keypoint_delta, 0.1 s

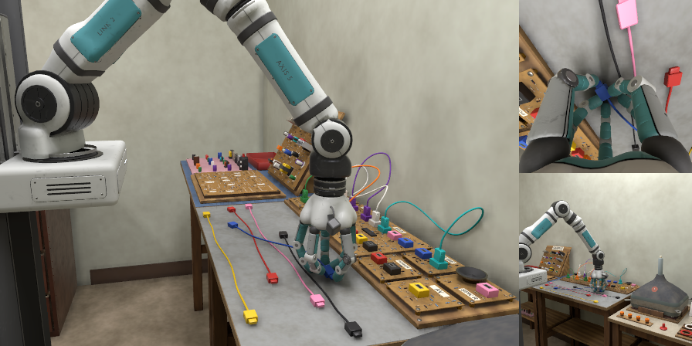R 130 355 747, 0 100 -1, -52 1 85, 43, tips 0 -30 147, 15 -2 140, 17 24 147, -17 24 147, -14 -1 140. Base. Camera 373, 0 22 98, 100 0 0

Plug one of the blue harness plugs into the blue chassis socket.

R498503500501499500502500500t500500500i483501489m500500500r500499500l517500489 B500500500
